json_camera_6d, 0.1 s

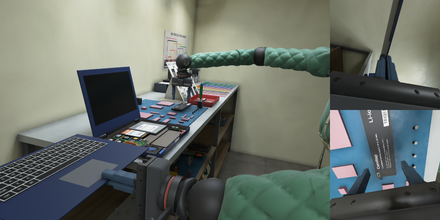R 91 -66 1441, -6 97 23, 95 12 -28, 75. L -112 135 501, -93 -13 35, 5 -97 -23, 3. Base. Camera 343, 6 -97 -23
{"right": {"position": [0.091, -0.066, 1.441], "rotation": [0.302, -0.206, 0.931, 0.951, 0.125, -0.282], "gripper": 0.075}, "left": {"position": [-0.112, 0.135, 0.501], "rotation": [-0.373, 0.197, -0.907, 0.053, -0.971, -0.232], "gripper": 0.003}, "base": [0.000, 0.000, 0.000]}

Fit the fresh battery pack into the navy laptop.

{"right": {"position": [0.104, -0.075, 1.481], "rotation": [0.360, -0.198, 0.912, 0.931, 0.136, -0.338], "gripper": 0.075}, "left": {"position": [-0.113, 0.134, 0.501], "rotation": [-0.373, 0.198, -0.907, 0.062, -0.970, -0.237], "gripper": 0.000}, "base": [0.000, 0.000, 0.000]}
